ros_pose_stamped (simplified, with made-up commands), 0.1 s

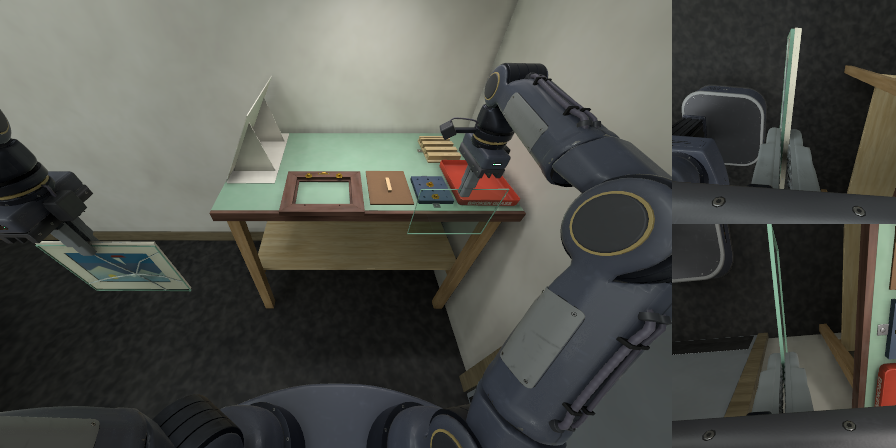R 515 -304 1087, 0 0 -100, 100 0 0, 2. L 330 438 1109, 0 0 -100, 100 0 0, 6. Base. Head 0 46. Camera 53 0 1451, 69 0 -72, 0 -100 0
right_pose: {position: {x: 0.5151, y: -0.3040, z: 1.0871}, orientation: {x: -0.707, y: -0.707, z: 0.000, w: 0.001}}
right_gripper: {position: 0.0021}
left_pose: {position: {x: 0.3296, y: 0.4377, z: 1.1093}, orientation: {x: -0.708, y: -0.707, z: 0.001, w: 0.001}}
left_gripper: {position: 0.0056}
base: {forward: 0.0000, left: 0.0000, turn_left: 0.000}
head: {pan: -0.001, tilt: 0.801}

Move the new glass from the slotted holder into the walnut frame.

right_pose: {position: {x: 0.5207, y: -0.2931, z: 1.0863}, orientation: {x: -0.694, y: -0.719, z: -0.028, w: -0.008}}
right_gripper: {position: 0.0004}
left_pose: {position: {x: 0.3294, y: 0.4378, z: 1.1102}, orientation: {x: -0.708, y: -0.707, z: 0.001, w: 0.000}}
left_gripper: {position: 0.0000}
base: {forward: 0.0000, left: 0.0001, turn_left: 0.000}
head: {pan: 0.002, tilt: 0.800}
